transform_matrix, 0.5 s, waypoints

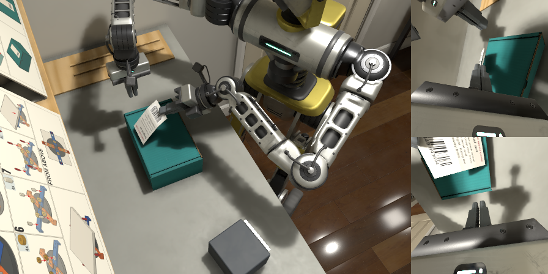R 344 -336 161, 3 -1 -100, 88 -47 3, 5. L 354 -203 180, 46 -72 -52, -51 27 -82, 0. Base. Camera 841 268 1037, -47 -31 -83, -58 82 2
right matrix: 0.468 0.883 0.030 0.344 0.884 -0.468 -0.012 -0.336 0.004 0.032 -0.999 0.161; gripper: 0.005
left matrix: -0.729 -0.509 0.458 0.354 -0.640 0.269 -0.720 -0.203 0.243 -0.818 -0.521 0.180; gripper: 0.000
base: 0.000 0.000 0.000

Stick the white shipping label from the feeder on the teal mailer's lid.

right matrix: 0.468 0.883 0.032 0.344 0.884 -0.468 -0.011 -0.335 0.005 0.033 -0.999 0.162; gripper: 0.007
left matrix: -0.751 -0.498 0.433 0.344 -0.613 0.285 -0.737 -0.192 0.244 -0.819 -0.520 0.153
